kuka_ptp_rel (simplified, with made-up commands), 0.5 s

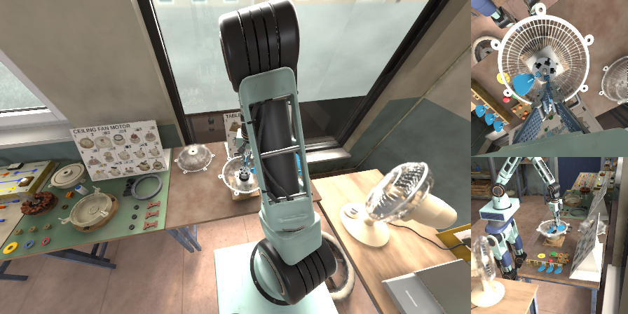R joints -17 31 -23 115 22 36 -4, 478 -16 185, 4 2 -100, 29 96 3, 3. Torso joints 455. Base. Camera -3 121 789, 65 -12 -75, -18 -98 0

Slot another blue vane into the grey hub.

PTP_REL {A1 0.32, A2 0.68, A3 0.41, A4 -0.09, A5 0.37, A6 -0.56, A7 -0.27}
GRIP(0.0)
